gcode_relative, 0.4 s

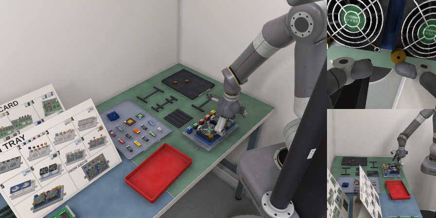R 372 100 71, 0 0 -100, 58 -82 0, 29, tips 0 -23 158, 30 124 157, 0 28 163, -30 125 157. Base. Camera -386 575 885, 75 -19 -63, -27 -96 -3

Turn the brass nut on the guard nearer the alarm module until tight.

G91 G1 X23.9 Y-26.8 Z-0.5 A0.0 B0.0 C0.0 S19.4
M100 (middle) 0.0 -1.4 -0.5
